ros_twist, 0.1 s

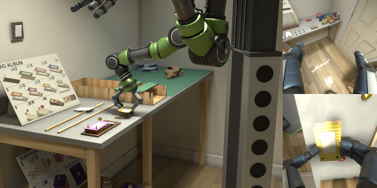R 344 -360 35, 7 -3 -100, 91 -42 8, 45, tips 0 -31 129, 12 31 131, -12 31 131. L 490 418 523, 76 31 -57, 38 -92 1, 126, tips 0 75 145, 12 -74 147, -12 -74 147. Base. Camera 447 1435 547, -9 -97 -24, -100 10 0

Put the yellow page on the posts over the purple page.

right_twist: {linear: {x: 0.053, y: 0.092, z: 0.016}, angular: {x: -0.03, y: -0.07, z: 1.64}}
right_gripper: {position: 0.030}
right_thumb: {thumb_x: 0.000, thumb_y: 0.000, thumb_z: 0.000}
right_index: {index_x: 0.000, index_y: 0.000, index_z: 0.000}
right_middle: {middle_x: 0.000, middle_y: 0.000, middle_z: 0.000}
left_twist: {linear: {x: 0.000, y: 0.000, z: 0.000}, angular: {x: 0.00, y: 0.00, z: 0.00}}
left_gripper: {position: 0.126}
left_thumb: {thumb_x: 0.000, thumb_y: 0.000, thumb_z: 0.000}
left_index: {index_x: 0.000, index_y: 0.000, index_z: 0.000}
left_middle: {middle_x: 0.000, middle_y: 0.000, middle_z: 0.000}
cmd_vel: {linear: {x: 0.000, y: 0.000}, angular: {z: 0.00}}
